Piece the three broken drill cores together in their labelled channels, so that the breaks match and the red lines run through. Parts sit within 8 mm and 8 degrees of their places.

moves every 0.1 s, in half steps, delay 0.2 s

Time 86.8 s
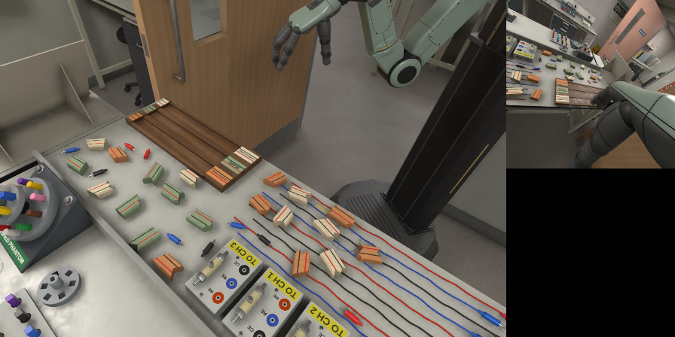C546 R540597447500600500403500476115t519487648i527625649m505626650r484626645e617609468

hold
Rm500498500
Ri497500500m500477498r500488501
Ri495500500m501448482r500451492
Ri493500499m502436455r502430465
Rm502455450r503442438
Rm502481465r503474446
Rm501496487r501495471
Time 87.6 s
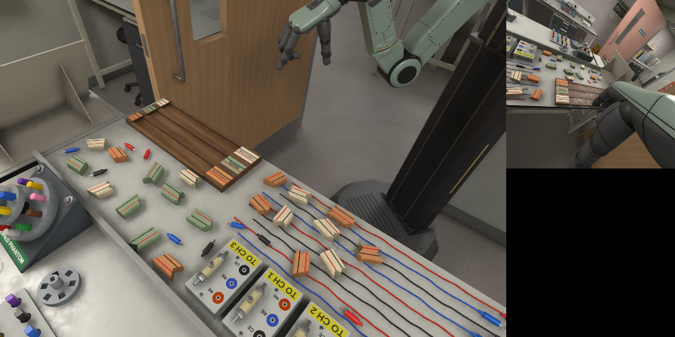C546 R540597447500600500403500477086t519487647i521622649m506562617r484561623e617609468

Rm500499493
Rm500500494
R500494500m500500496
R500482500e500482500
R500466500e501464501
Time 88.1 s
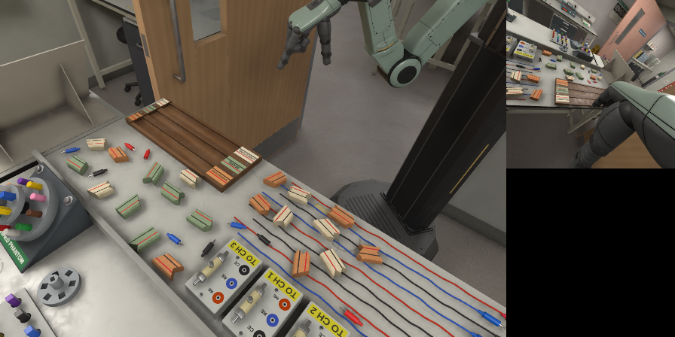C546 R540597447500600500403500476081t520487647i520621650m508553590r487548580e617609468

R500454500e499454499
R501448501e493454499
R500454500e496456499
R500460500e500460500
R500464500e503462500
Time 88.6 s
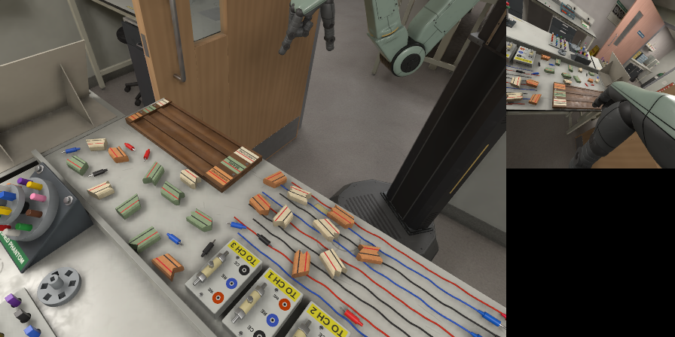C546 R540586447500600500403500476081t520487647i520621650m508553590r487548580e616600468

R500474500e510468501
hold
hold
hold
hold
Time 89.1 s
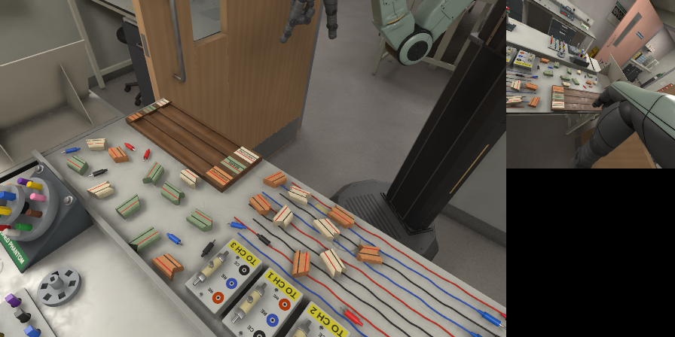C546 R540579447500600500403500476081t520487647i520621650m508553590r487548580e617591468

hold
R504508493499500499500t500502500i500498500
R508520480497502497500t500506501i500495500
R518528454496504496500t500508501i500493500
R528530431493506493500t500510501i500495499
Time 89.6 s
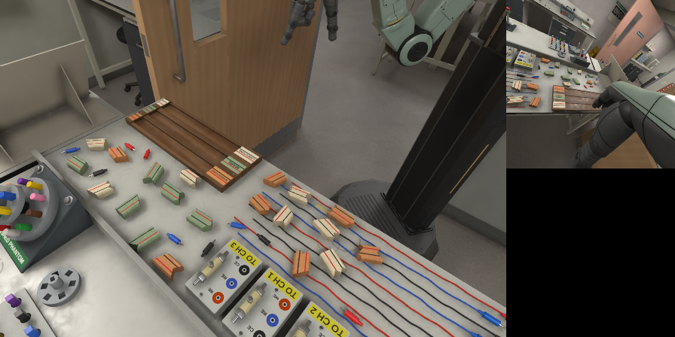C546 R540581446501600499403501477077t520489648i520617651m508553590r487548580e618592468

R537528418490510491500t500510500
R541522413488512489500t500511500i500495499
R544520416488516489500t500510500i500493500
R550520418487518491500t500511500i500491500
R556520421487520491500t500511500i500490500
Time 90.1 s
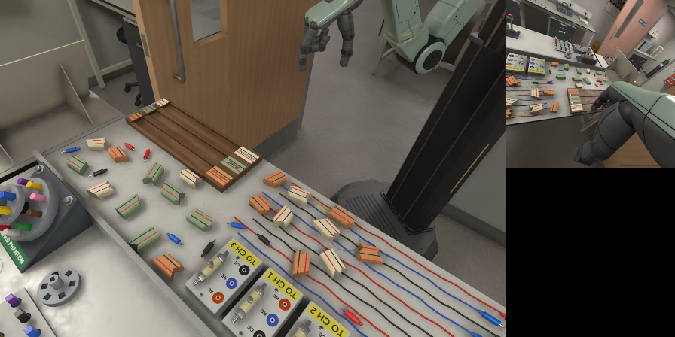C546 R549588425508599490401506485056t520505649i520607650m508553590r487548580e625595462

R559520424487524491500t500510500i500490500
R562520426484526491500t500510500i500490500
R563520430485528492500t500509500i500495500
R565522437485530492500t500502500i500495500
R567524442484532494500t500502500i500496500
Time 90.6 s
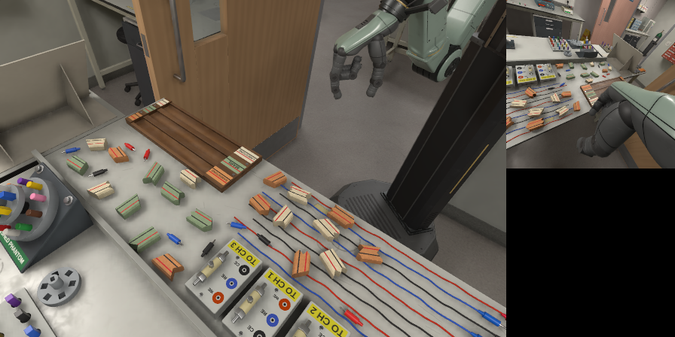C546 R565594403512596475401514507032t520521649i520592650m508553590r487548580e635597456

R567528447486532495500i500496499m500500499r500500499
R566528452487532496500t500508499i500491498m500500497r500501497
R566532454487532496500t500502500i499499500m500499500r500501500
R563538457489532498500t500503500i500497500m500500501r500500501
R561546463489530498500t500498500i500504500
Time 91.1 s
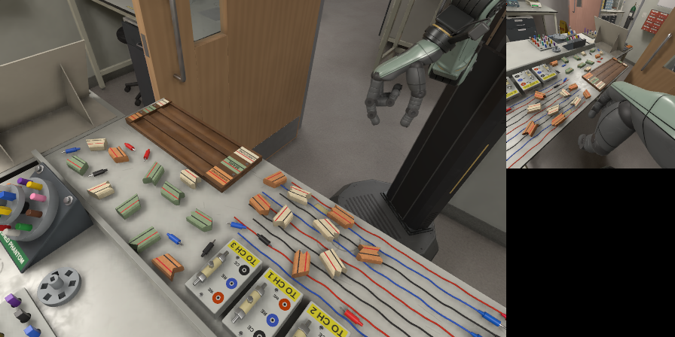C546 R583601387506591460408521534022t520527648i520584649m508553588r487549578e648600455

R555552469490528496500i500502500
R537552480493520499500
R521546489496510499500
R508530497499504499500
R503514500
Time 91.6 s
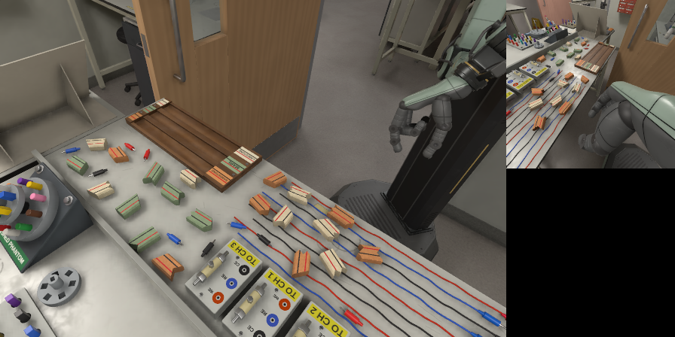C546 R597614378496588452419525554025t520526648i520587650m508553590r487548580e657602459

R500504500
hold
hold
B502500501
R500500500 B508500504
B516500509
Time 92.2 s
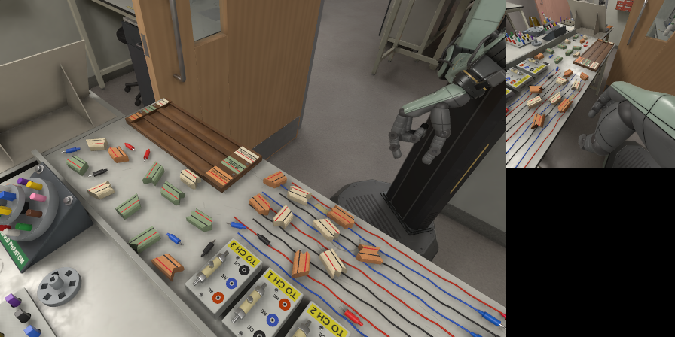C546 R598617378496588452420525554025t520525648i520587650m508553590r487548580e658602460

B524500513
B532501518
B539501522
B545501523
B550501525
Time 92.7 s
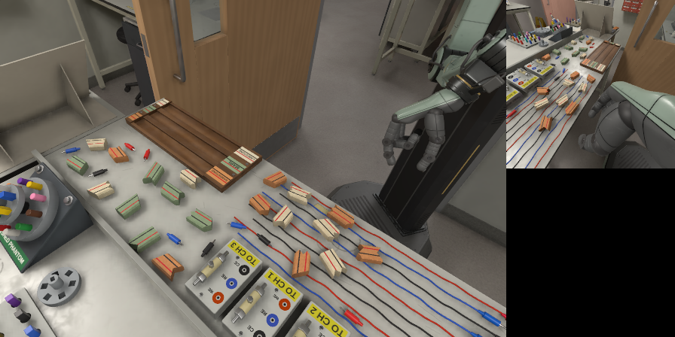C546 R591617371498588452417525550025t520525648i520587650m508553590r487548580e649602457

B555501530
B559502532
B561502533
R500500497 B561502532
R501500499 B561502531
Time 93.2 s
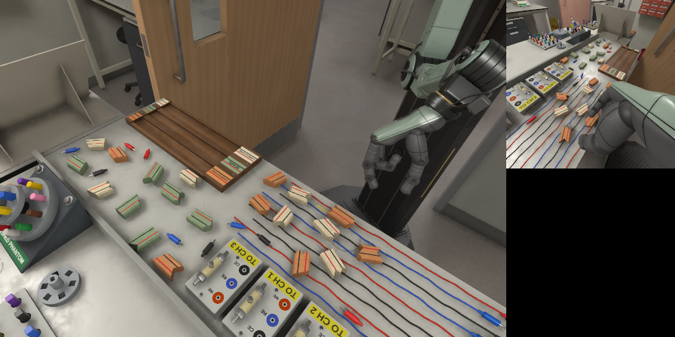C546 R575617352503588452412526541025t520525648i520587650m508553590r487548580e624602445

B560502531
B557502530
B553502528
B548501525
B543501522
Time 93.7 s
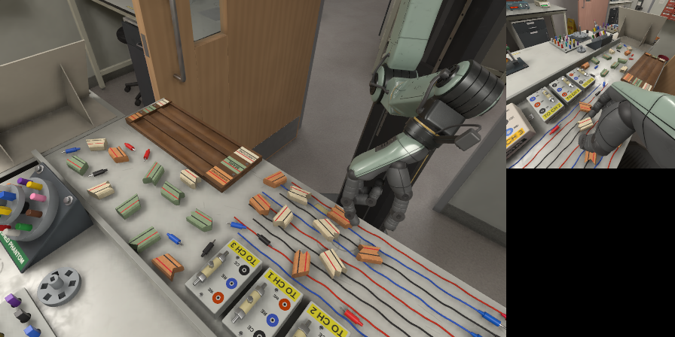C546 R560617330509588453408526530025t520525648i520587650m508553590r487548580e597602428

B537501520
B529501516
B521500510
B513500506
R502498504 B506500503
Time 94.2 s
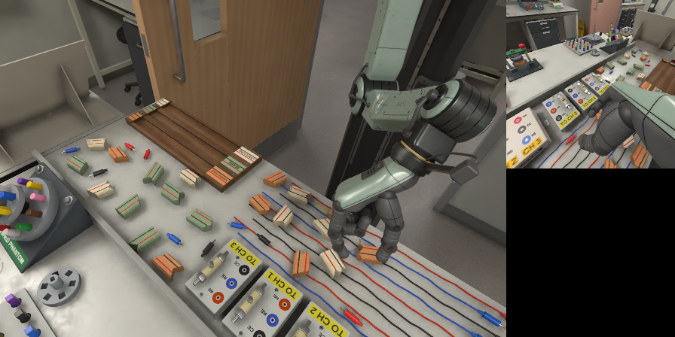C546 R552617315513588454406526522025t520525648i520587650m508553590r487548580e581602414

hold
hold
hold
hold
hold
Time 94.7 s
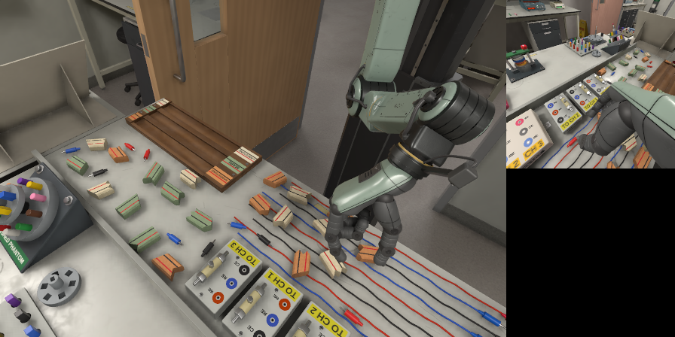C546 R551617314513588454406525522025t520525648i520587650m508553590r487548580e578602412

B500500498
B500500494
B500500488
B500500481
B500500475
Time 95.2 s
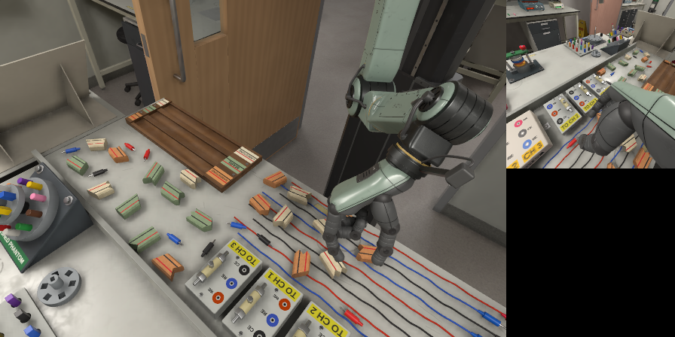C546 R550617314512588454406525523025t520525648i520587650m508553590r487548580e578602413

R497500500 B500500469
B499500463
B499500458
B500500453
B500500449
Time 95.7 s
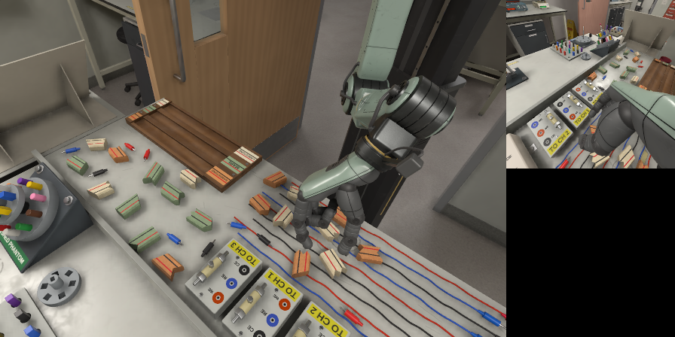C546 R535617321507588453409526534025t520525648i520587650m508553590r487548580e575602415

R499500501 B499500445
R499500501 B499500442
B500500438
B500500436
B499500434
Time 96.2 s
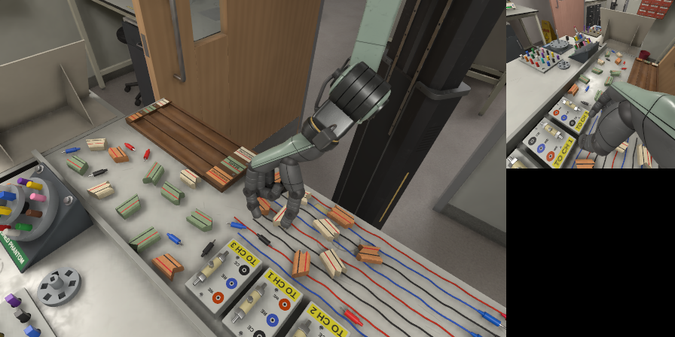C546 R512617336497588452418526552025t520525648i520587650m508553590r487548580e570602420

B499500433
B500500432
B500500432
B499500432
B499500434
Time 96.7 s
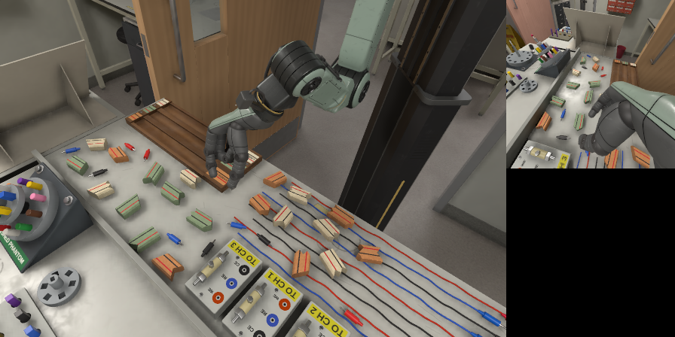C546 R488617361485588454434526571025t520525648i520587650m508553590r487548580e566602427

B500500436
B500500438
B499500440
B499500443
B500500448
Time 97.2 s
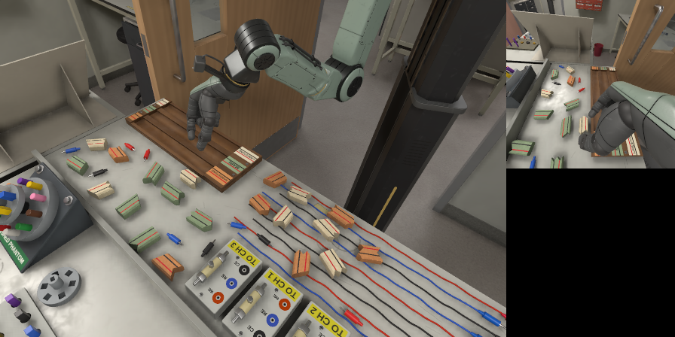C546 R471617390474588459454526585025t520525648i520587650m508553590r487548580e563602435

B500500453
B500500457
B499500462
B499500468
R501500499 B500500474
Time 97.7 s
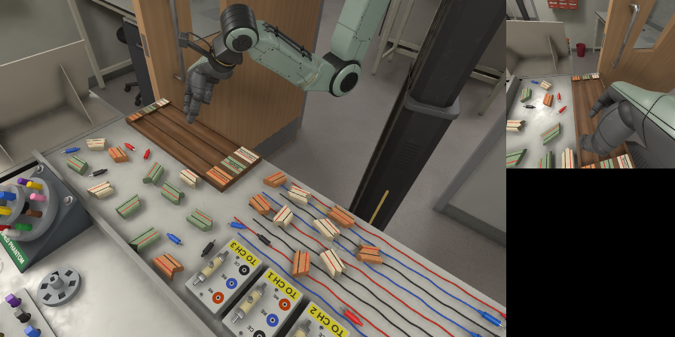C546 R464617415467588465470526592025t520525648i520587650m508553590r487548580e563602441

B500500480
B500500486
R500500497 B500500493
hold
hold
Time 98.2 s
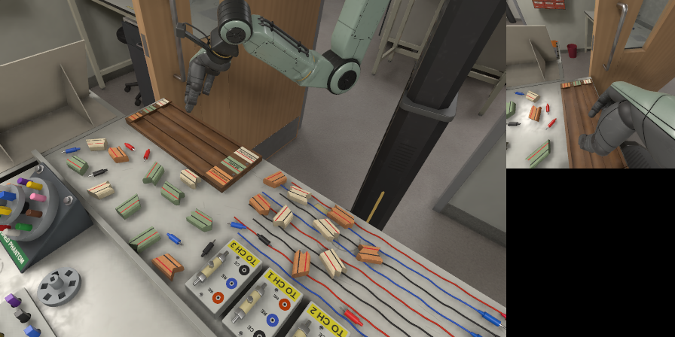C546 R463617425464588468478526594025t520525648i520587650m508553590r487548580e563602444

hold
hold
R497508492500498497500
R495516479501494493500
R488520459504488487500
R482520440506484481500
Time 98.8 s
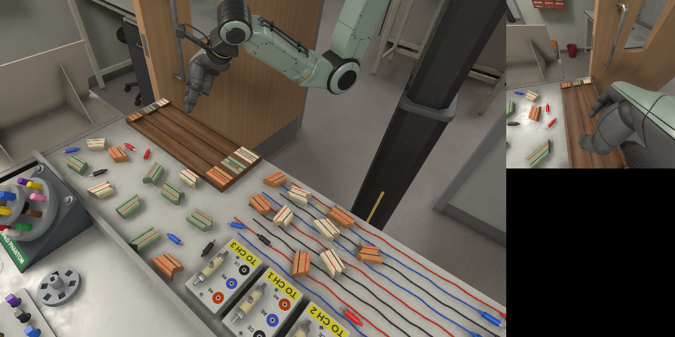C546 R463618424465588468478526594025t520525648i520587650m508553590r487548580e563602444

R480518427507480477500
R479518425507478477500
R479518425507480477500
R479520425507480477500
R480528427507480477500
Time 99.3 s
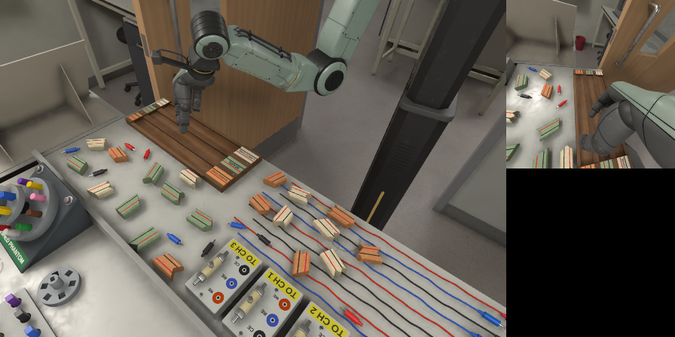C546 R459624408486594469468525591025t520525648i520587650m508553590r487548580e550598436

R481534434508482480500
R486538452505486486500
R492536471502492491500
R497524489501496499500
R501512499
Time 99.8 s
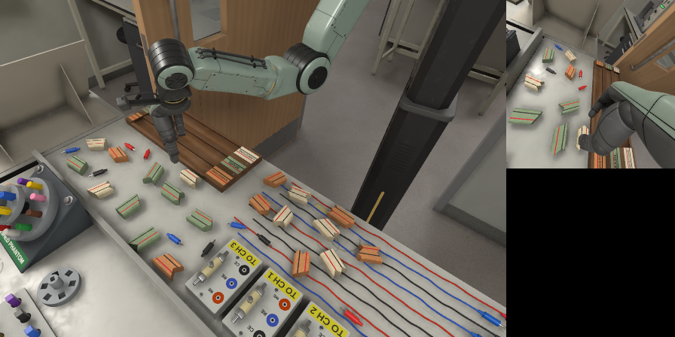C546 R455632390510597476458526587025t520525648i520587650m508553590r487548580e536590424

R501504501
hold
hold
R511500494500496500500
R526500483500488500500
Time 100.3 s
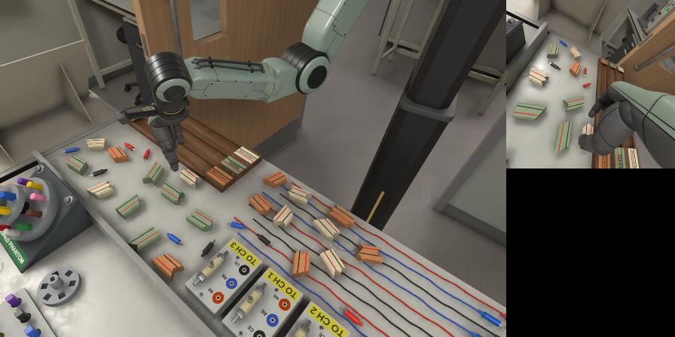C546 R454636388511597477456526586025t520525648i520587650m508553590r487548580e536590423

R548500471503478503500
R565500462504470504500
R576500455506466503500
R580500454506466503500
R580502454504464504500
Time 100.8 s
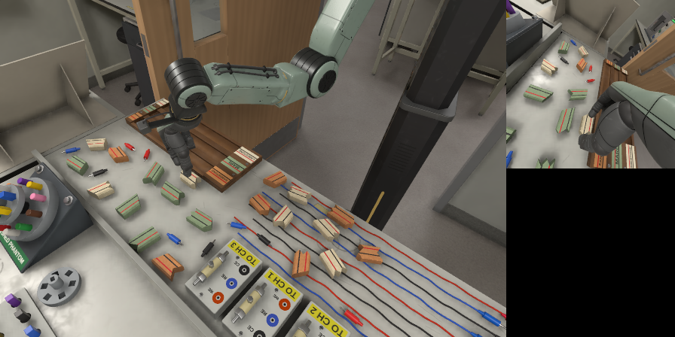C546 R464636383513597481443523579025t520525648i520587650m508553590r487548580e543593423

R580502451503464503500
R580502451502464504500
R580502454502464504500
R580502454502464504500
R580502454502464504500
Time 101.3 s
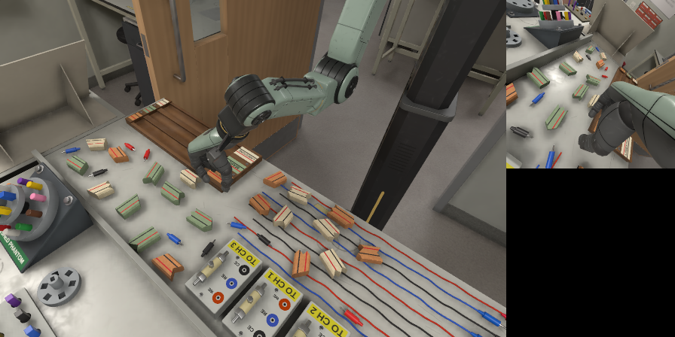C546 R486636370514599490419517556025t520525648i520587650m508553590r487548580e558598425

R580504454502464504500
R580504454502464504500
R581504452502464504500
R581504452499464504500
R580506454499466504500
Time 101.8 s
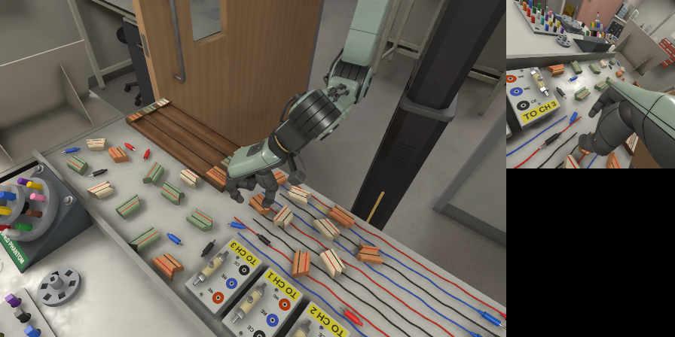C546 R508637357511599497404511525025t520525648i520587650m508553590r487548580e569601429

R580508454499466504500
R580508454499464504500
R580508454499464504500
R579512455497464503500
R574514457497466503500
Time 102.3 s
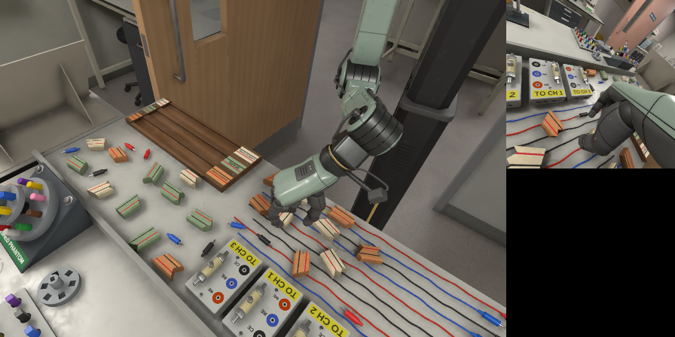C546 R531639344505600501401505491025t520525648i520587650m508553590r487548580e575602432

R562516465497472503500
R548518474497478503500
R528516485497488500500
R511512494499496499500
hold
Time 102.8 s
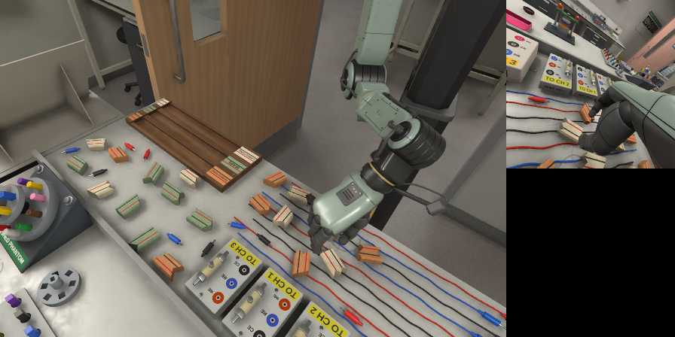C546 R549642333500600500407500463025t520525648i520587650m508553590r487548580e579602433

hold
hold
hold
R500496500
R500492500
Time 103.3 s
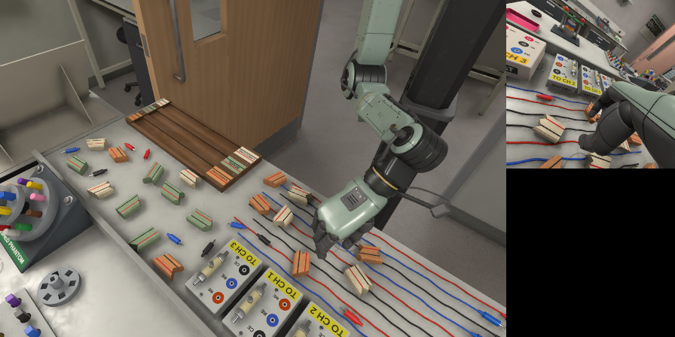C546 R550644332501600500408500461025t520525648i520587650m508553590r487548580e579602433

R499490499
R500490500
R500494500
hold
hold
